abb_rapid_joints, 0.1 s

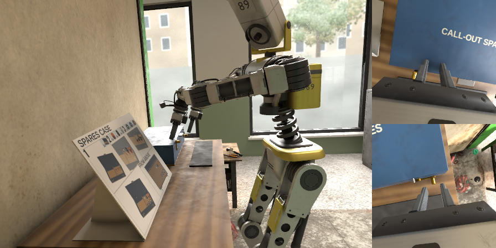R joints 97 100 -117 121 -114 56 -143, 350 -438 81, 34 -5 -94, -14 -99 0, 32. L joints 79 -18 -91 65 59 -83 77, 443 -184 113, 34 -5 -94, -15 -99 0, 28. Torso joints 444. Base. Camera 408 1010 403, -3 -98 -19, -100 4 -6
T_ROB_R: MoveAbsJ [96.9,99.6,-117.3,120.9,-114.4,56.4,-142.9], vmax, fine, tool0;
T_ROB_R: g_MoveTo 31.9;
T_ROB_L: MoveAbsJ [78.7,-18.3,-90.8,65.0,59.4,-83.0,76.6], vmax, fine, tool0;
T_ROB_L: g_MoveTo 28.4;
Set_torso [443.6];
Set_base [0.0,0.0,0.0];

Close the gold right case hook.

T_ROB_R: MoveAbsJ [96.3,98.6,-117.9,120.0,-114.9,55.2,-142.3], vmax, fine, tool0;
T_ROB_L: MoveAbsJ [78.4,-18.3,-91.0,64.8,59.4,-82.7,76.5], vmax, fine, tool0;
T_ROB_L: g_MoveTo 28.5;
